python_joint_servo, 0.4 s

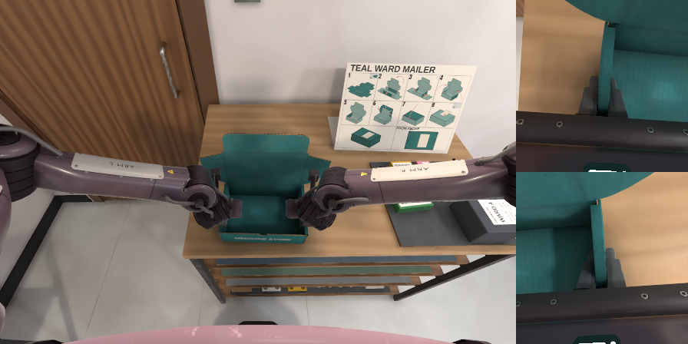R joints 80 36 -118 106 -43 -45 -30, 490 -133 34, 51 -2 -86, -3 -100 0, 9. L joints 81 30 -119 104 -44 -44 -27, 493 98 33, 51 -1 -86, -2 -100 0, 9. Torso joints 844. Base. Head 0 53. Camera 132 0 687, 60 0 -80, 0 -100 0
right.servo_j([1.396, 0.634, -2.067, 1.851, -0.753, -0.791, -0.519])
right.gripper.move(0.009)
left.servo_j([1.415, 0.522, -2.084, 1.807, -0.775, -0.767, -0.471])
left.gripper.move(0.009)
torso.move(0.844)
base.move(0.000, 0.000, 0.000)
head.move(-0.001, 0.919)

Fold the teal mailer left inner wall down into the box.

right.servo_j([1.394, 0.639, -2.071, 1.861, -0.740, -0.793, -0.525])
right.gripper.move(0.000)
left.servo_j([1.412, 0.520, -2.081, 1.803, -0.777, -0.767, -0.466])
left.gripper.move(0.000)
head.move(-0.003, 0.918)
